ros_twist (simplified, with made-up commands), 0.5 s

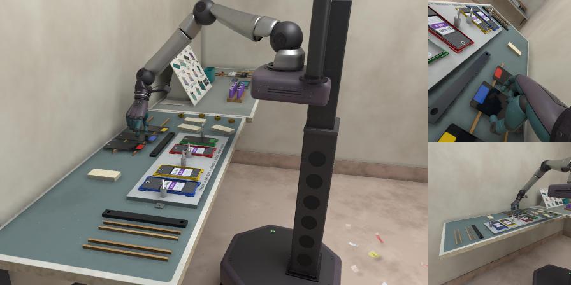R 583 142 23, -1 -1 -100, -13 99 -1, 41, tips 15 9 117, 15 85 118, 6 44 74, -10 40 66, -21 40 59. Base. Camera -148 1353 573, 31 -87 -39, -94 -34 1

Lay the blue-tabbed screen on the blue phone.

twist: {linear: {x: -0.001, y: 0.000, z: -0.011}, angular: {x: 0.00, y: 0.00, z: 0.01}}
gripper: {position: 0.040}
thumb: {thumb_x: 0.000, thumb_y: 0.000, thumb_z: 0.000}
index: {index_x: 0.000, index_y: 0.000, index_z: 0.000}
middle: {middle_x: 0.000, middle_y: 0.000, middle_z: 0.000}
ring: {ring_x: 0.000, ring_y: 0.000, ring_z: 0.000}
little: {little_x: 0.000, little_y: 0.000, little_z: 0.000}
cmd_vel: {linear: {x: 0.000, y: 0.000}, angular: {z: 0.000}}
